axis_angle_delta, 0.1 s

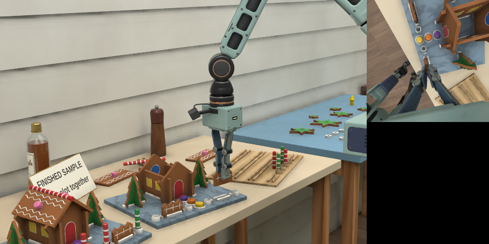R 421 190 89, 0 0 -100, 98 -21 0, 6. Base. Camera -417 1389 549, 61 -76 -22, -78 -62 -3

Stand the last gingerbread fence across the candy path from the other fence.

position: 0.0 0.9 -1.6; rotation: 0.73 -0.51 -0.46 0.4; gripper: 0.4
base: 0.0 0.0 0.0
